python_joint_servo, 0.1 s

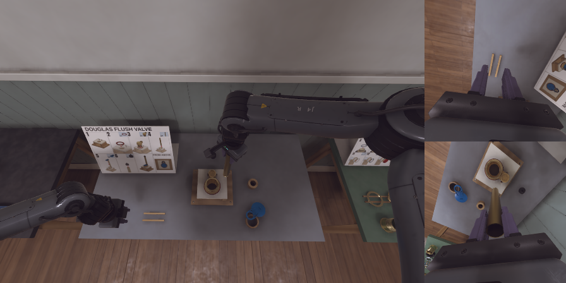R joints 100 16 -112 94 -70 8 -144, 481 -66 354, -1 0 -100, 75 67 -1, 29. L joints 70 73 -113 118 -54 -24 39, 288 363 188, 0 0 -100, 100 0 0, 32. Torso joints 787. Base. Head 0 62. Camera 224 0 961, 47 0 -88, 0 -100 0
right.servo_j([1.737, 0.281, -1.962, 1.641, -1.221, 0.141, -2.517])
right.gripper.move(0.029)
left.servo_j([1.214, 1.271, -1.965, 2.067, -0.942, -0.422, 0.676])
left.gripper.move(0.032)
torso.move(0.787)
base.move(0.000, 0.000, 0.000)
head.move(-0.002, 1.083)

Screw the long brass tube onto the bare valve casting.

right.servo_j([1.767, 0.146, -1.991, 1.550, -1.181, 0.198, -2.523])
right.gripper.move(0.000)
left.servo_j([1.213, 1.271, -1.965, 2.066, -0.941, -0.422, 0.676])
